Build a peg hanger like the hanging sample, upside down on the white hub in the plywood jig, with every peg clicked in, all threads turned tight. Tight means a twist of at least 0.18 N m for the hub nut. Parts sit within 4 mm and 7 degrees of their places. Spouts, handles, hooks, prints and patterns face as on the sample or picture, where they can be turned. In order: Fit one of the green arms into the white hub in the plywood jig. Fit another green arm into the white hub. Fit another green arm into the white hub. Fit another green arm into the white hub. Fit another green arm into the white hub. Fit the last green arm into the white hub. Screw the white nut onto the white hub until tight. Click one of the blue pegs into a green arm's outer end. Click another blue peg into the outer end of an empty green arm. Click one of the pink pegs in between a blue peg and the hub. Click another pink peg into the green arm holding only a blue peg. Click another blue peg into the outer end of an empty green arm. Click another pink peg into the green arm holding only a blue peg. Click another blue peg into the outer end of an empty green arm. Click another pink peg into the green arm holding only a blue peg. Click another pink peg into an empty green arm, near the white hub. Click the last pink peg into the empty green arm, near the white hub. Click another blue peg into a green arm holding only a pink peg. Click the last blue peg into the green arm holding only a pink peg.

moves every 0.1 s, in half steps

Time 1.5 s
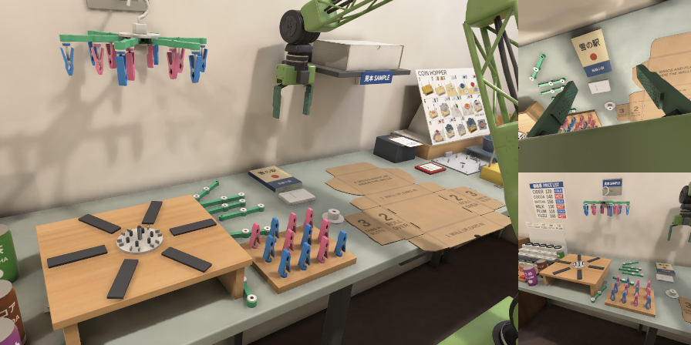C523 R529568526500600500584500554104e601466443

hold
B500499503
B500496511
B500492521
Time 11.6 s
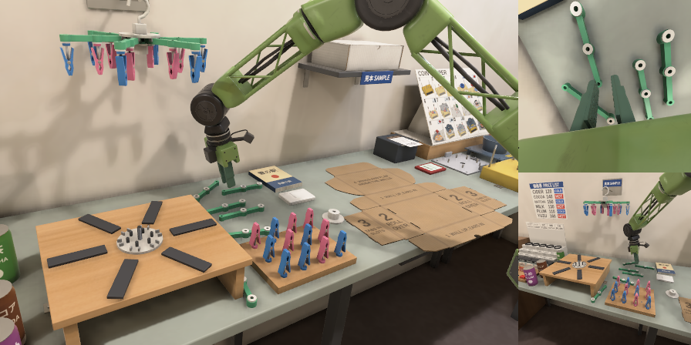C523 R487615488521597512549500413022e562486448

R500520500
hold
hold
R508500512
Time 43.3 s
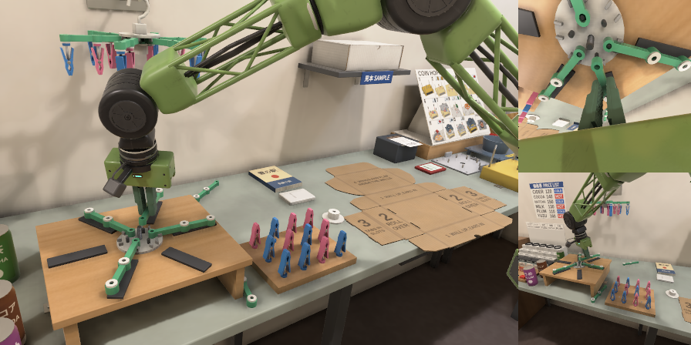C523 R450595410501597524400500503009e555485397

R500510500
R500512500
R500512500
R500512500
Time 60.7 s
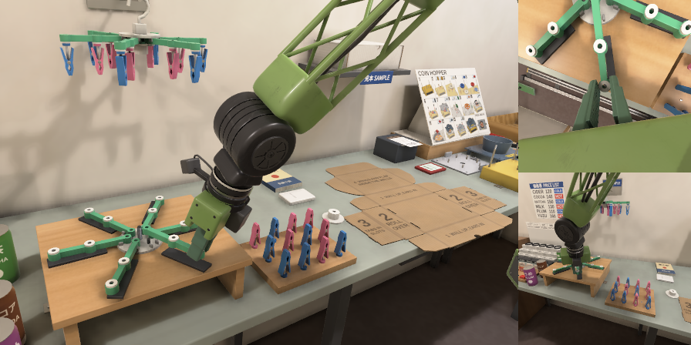C523 R478593377466593515540500592018e584457382

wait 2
R500502500
R503506499
R503510499
R503510499
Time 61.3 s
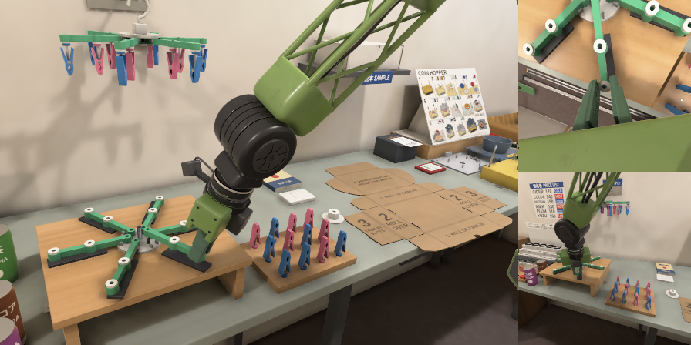C523 R478595377466593515540500592018e583458382

R502512501
R500512500
R500512500
R500510500
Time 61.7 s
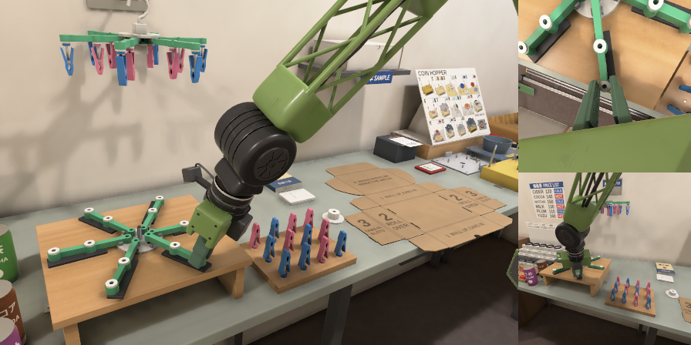C523 R478597377467593515540500592018e582459382

R500510500
R500508500
R500504500
hold
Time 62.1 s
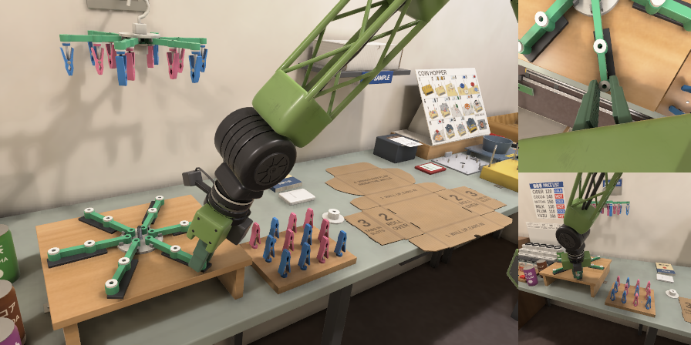C523 R479599377466593515540500592018e581459382

hold
R500502500500502500511
hold
hold
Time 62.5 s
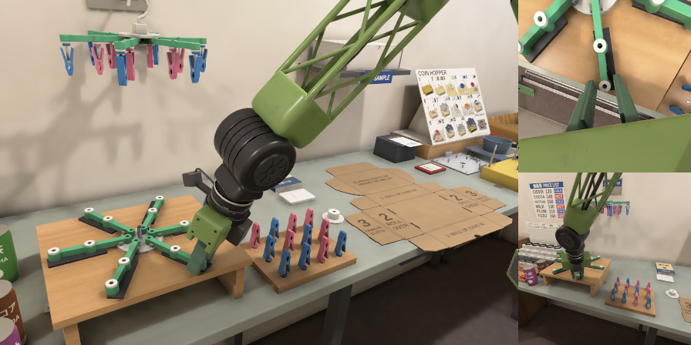C523 R479599376467593515541500591029e581459381

hold
hold
hold
R500486500
R501472503500498500500
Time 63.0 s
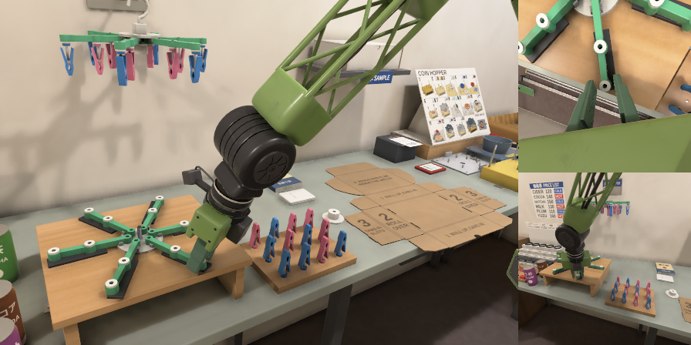C523 R479597377467593515541500591029e582459382

R508458507499494497500
R517458517499486497500
R534470535498476495500
R549486550498468493504
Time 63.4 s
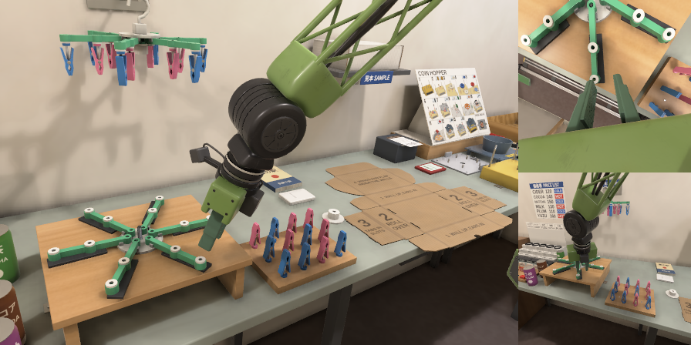C523 R484590382468594510528500596029e588453386

R556500559498466493500
R558506560498466493500
R557510561499466491500
R557512563499464491500
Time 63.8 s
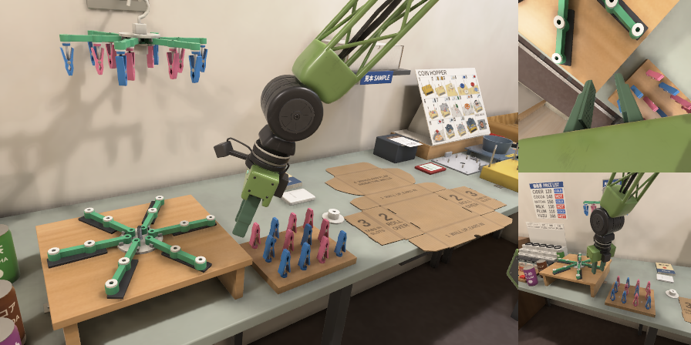C523 R496591395472596501503500600033e595448396

R559512564499464491500
R560514567502464490505
R563514570502460490500
R569514577502458490500
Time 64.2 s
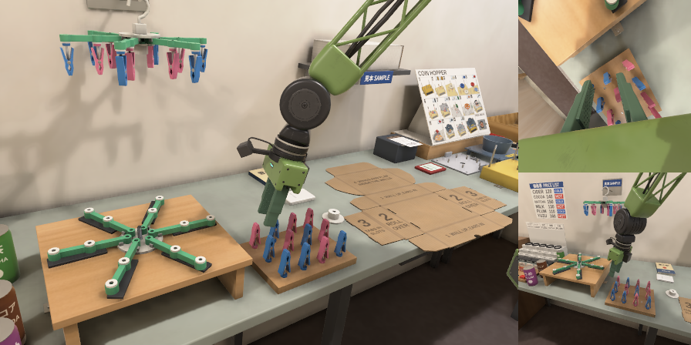C523 R510594410479597494475500597038e599446406

R576516584504454491500
R582518591506450490500
R586520599507448488505
R589520602507446488500
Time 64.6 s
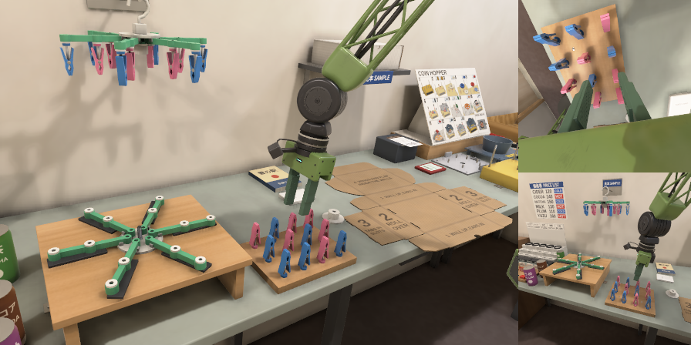C523 R528598430488599492442500581043e603444418

R589520602508446490500
R589520602510446491500
R585522600512446492500
R579526598512448492500
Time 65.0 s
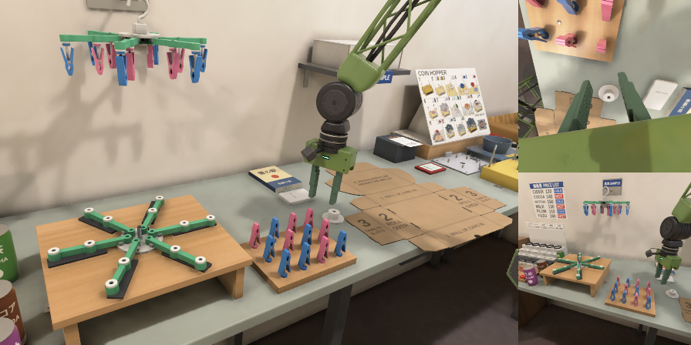C523 R547603451497600495415500552043e608443430

R571532586511456494500
R552540564508468497500
R530542538505480498500
R512538518503490497500
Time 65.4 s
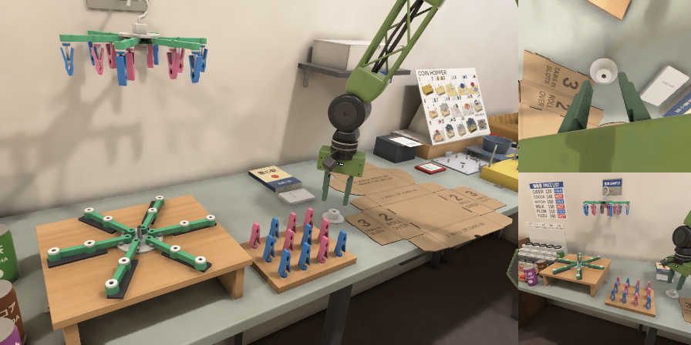C523 R556611463500600499406500533043e607446439

R504528506
R500512500
R498504499
hold
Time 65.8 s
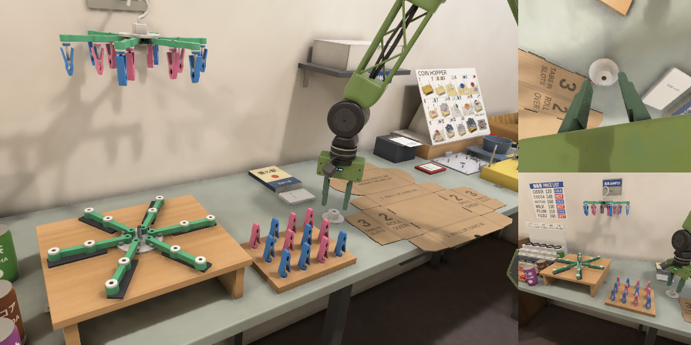C523 R556614463500600500405500532043e604448441

hold
R500514500
R501530498
R501538498
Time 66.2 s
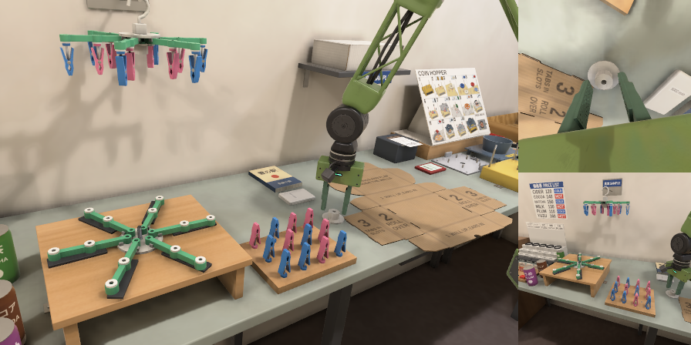C523 R556618463500600500405500533043e602449442

R501532498
R502518501
hold
hold
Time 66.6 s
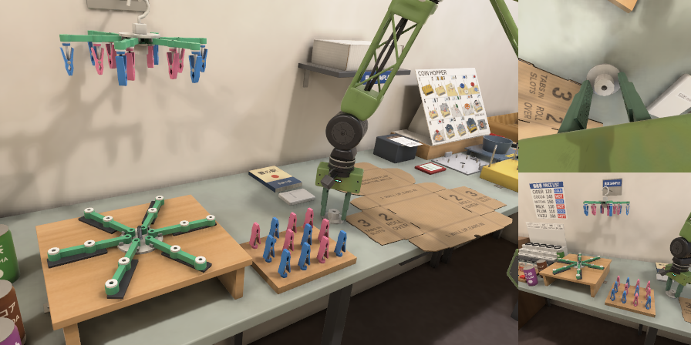C523 R557621463500600500405500533043e599452444

R500500500500500500460
R500502500500500500460
R500500500500500500460
hold
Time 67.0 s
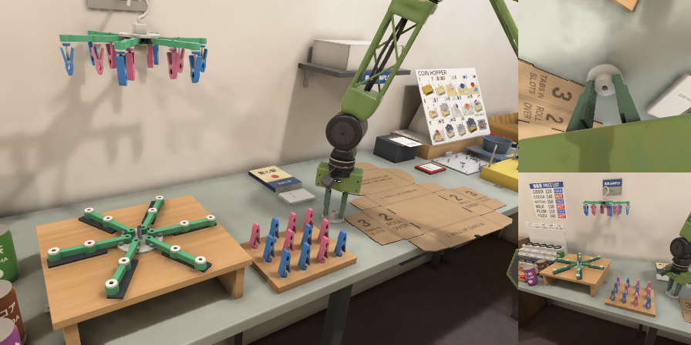C523 R557621463500600500405500533029e599452444

hold
hold
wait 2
R500486500
R496472499
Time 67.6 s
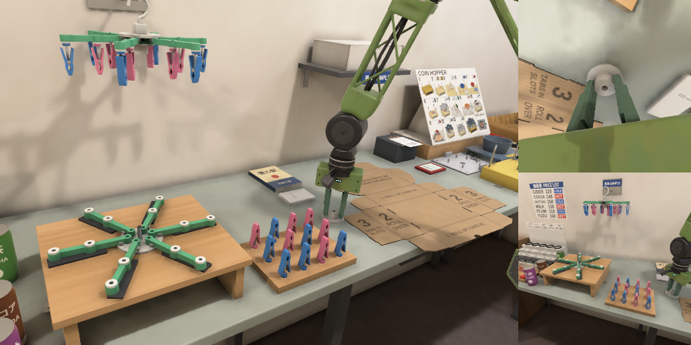C523 R557620463500600500405500533029e599451443

R483454493500494500500
R465446486500486500500
R435440474502476501500
R409444464502466501500
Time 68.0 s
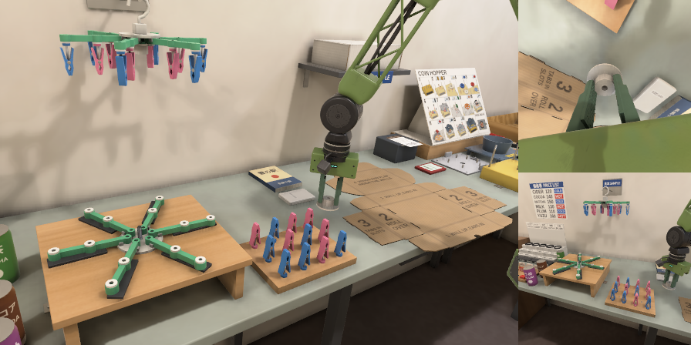C523 R549609460500600500403500523029e604447437

R392452453500460500500
R390456446499458502500
R392462436499454502500
R393466428500452500500
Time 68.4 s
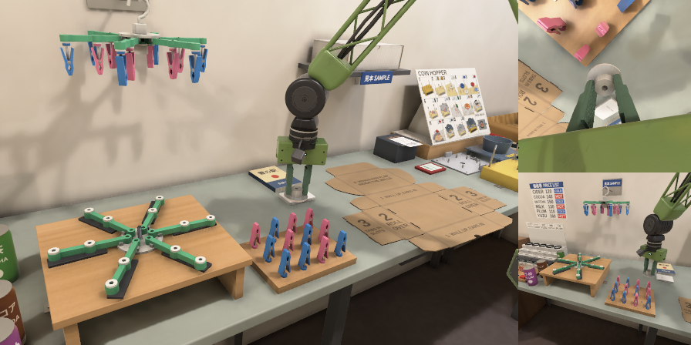C523 R526599449500600501400500491029e598448427

R395470424500452500500
R397472425499452502500
R397472423499452502500
R395474422499452502500
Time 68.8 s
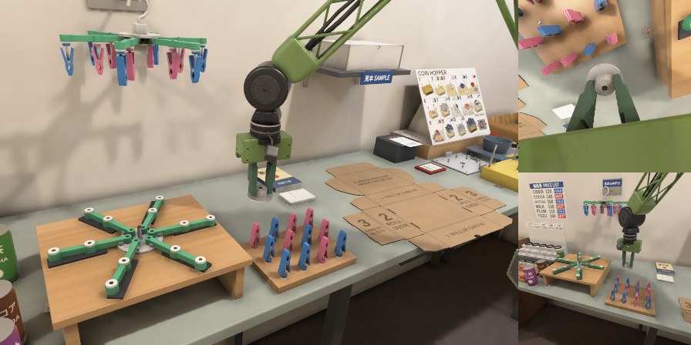C523 R503593432500600501410500456029e589453418

R398472421499454502500
R397472423499454502500
R395474422500454500500
R395478424500452500500
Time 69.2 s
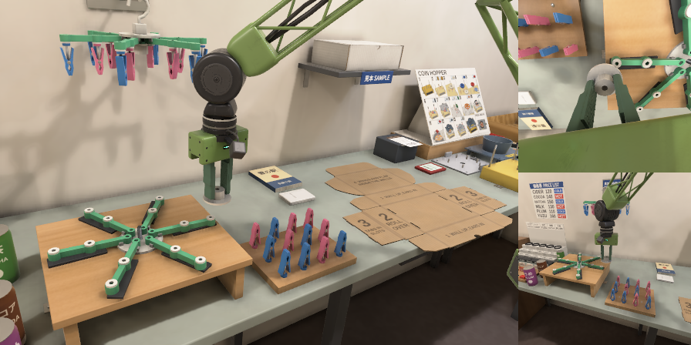C523 R481587415500600501431500428029e578461408

R395478424499452502500
R396480426497454501500
R406490433498458499500
R421500445500464500500
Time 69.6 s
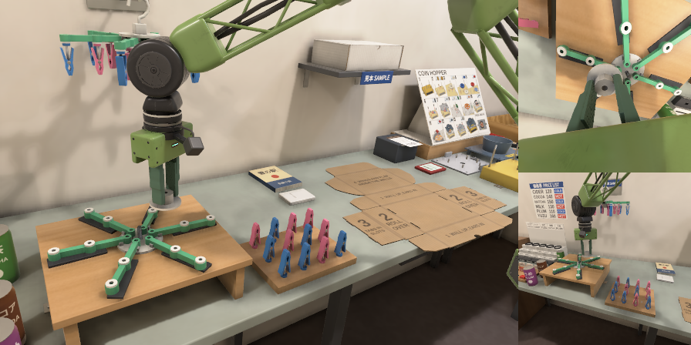C523 R459583400500600500459500409029e565473400

R445514461500474500500
R468528477499484502500
R485532490
R497524497
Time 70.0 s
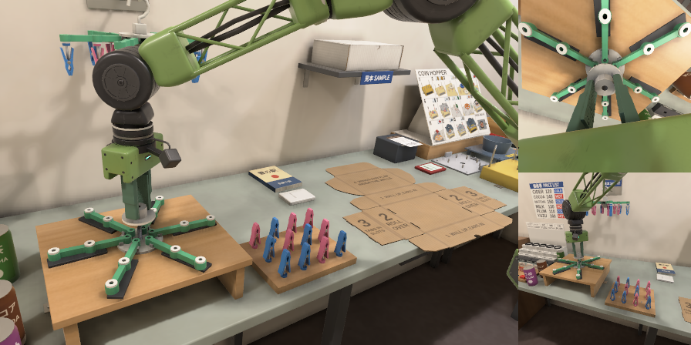C523 R450587394500600500472500404029e558481397

R500514500500500500500
hold
hold
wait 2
R500502500
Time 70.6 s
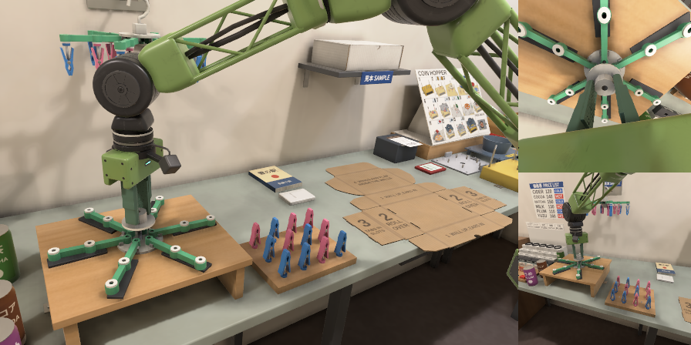C523 R450589394500600500472500404029e557482397

R500506500
R500510500
R500512500
R502512501
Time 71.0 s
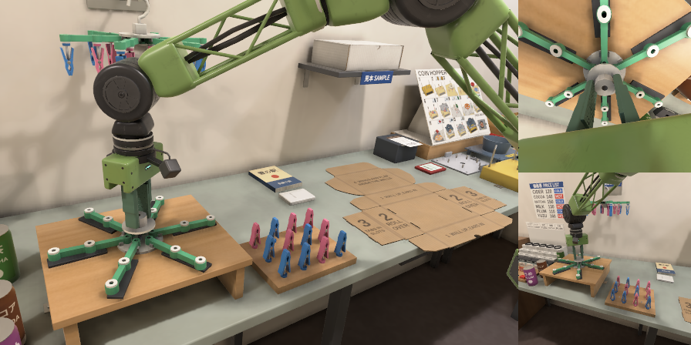C523 R450591394500600500472500404029e557482397

R502512501
R500512500
R500512500
R500510500
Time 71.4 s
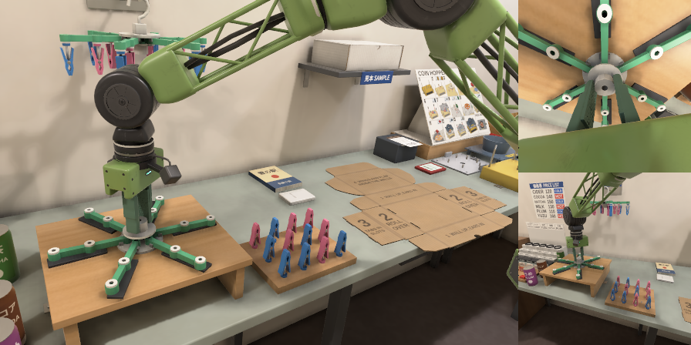C523 R450594394500600500472500404029e556483397

hold
R500500500
hold
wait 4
R500500500500534500500
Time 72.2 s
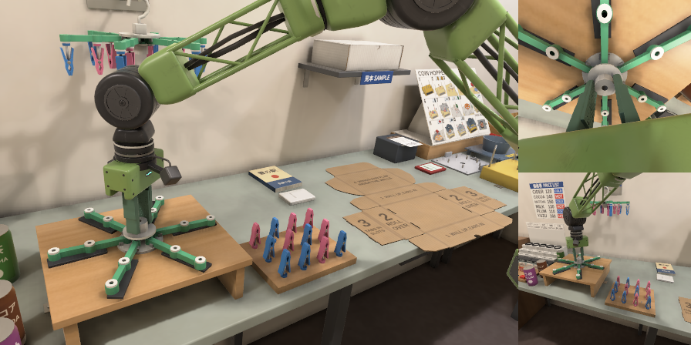C523 R450594394500600500472500404029e556483397

R500500500500568500500
R500500500500582500500
R500500500500582500500
R500500500500582500500
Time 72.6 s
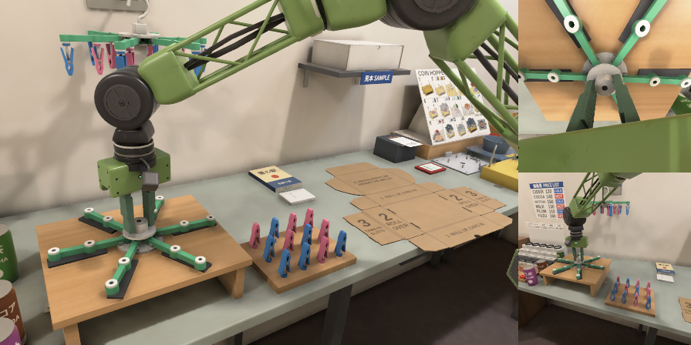C523 R450594394500600500426500433029e556483397

R500500500500582500500
R500500500500582500500
R500500500500582500500
R502500501500582500500
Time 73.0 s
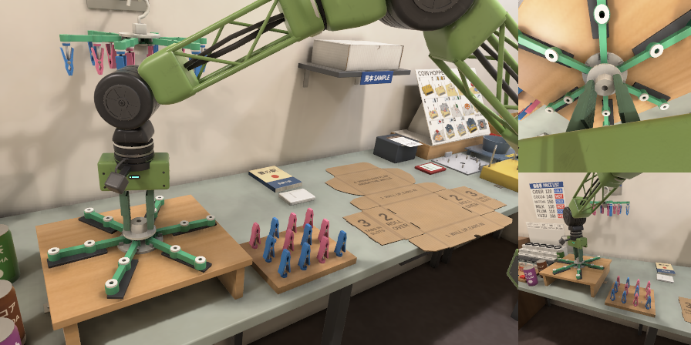C523 R450594394500600500401500488029e556483397

R502500501501582498500
R502500501501582498500
R499500502500582500500
R502500501500582500500
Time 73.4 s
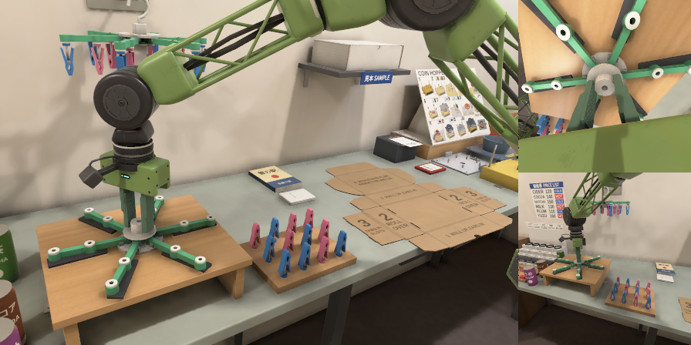C523 R450594394500600500412500547029e556484397

R502500501501582498500
R502500501501582498500
R502500501500582500500
R502500501500582500500
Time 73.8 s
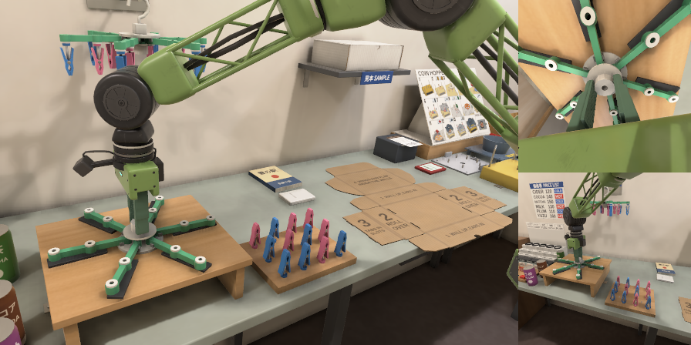C523 R450594394500600500455500589029e556483397

R502500501501582498500
R502500501501582498500
R502500501501582498500
R502500501500584500500
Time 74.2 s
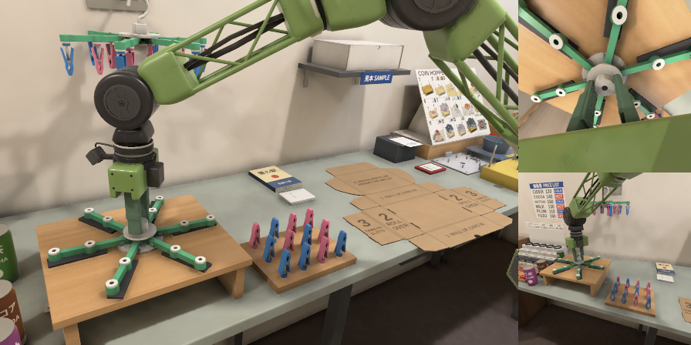C523 R450594394500600500515500599029e556484397

R502500501500584500500
R502500501500582500500
R500500500499582497500
R500500500499582497500
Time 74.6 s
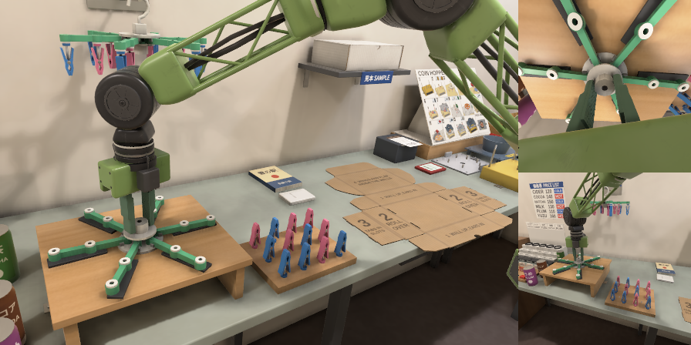C523 R450594394500600500570500572029e556484397

R500500500500582500500
R503500499500582500500
R503500499500582500500
R500500500501582498500
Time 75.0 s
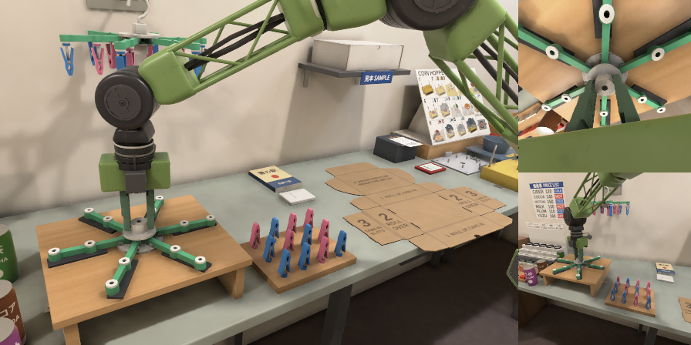C523 R450594394499600500598501518029e556483397

R500500500501582498500
R500500500498582499500
R501500498500582500500
R501500498500582500500
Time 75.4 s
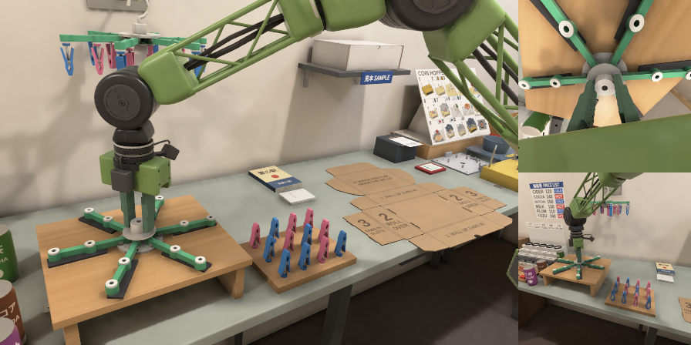C523 R450594394500600500591500458029e556484397

R501500498500582500500
R500500500500582500500
R500500500500580500500
R500500500500562500500
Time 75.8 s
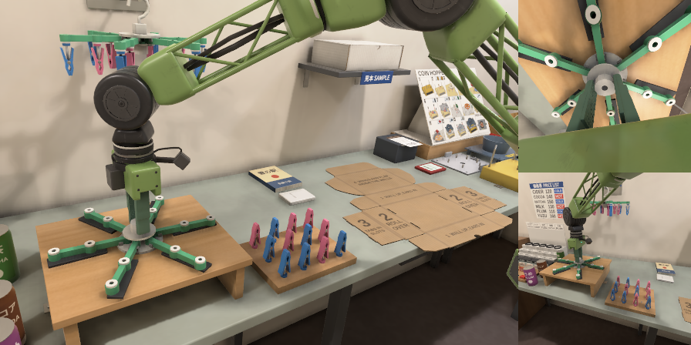C523 R450594394500600500551500414029e556484397

R500500500500540500510
R500500500500520500500
hold
hold
